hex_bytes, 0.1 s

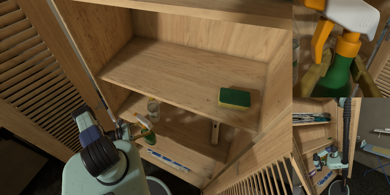R -71 699 359, 98 -1 19, 19 0 -98, 28. Camera 1611, -9 78 61, 99 11 0

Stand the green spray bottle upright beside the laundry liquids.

7F7800804800800800FFF
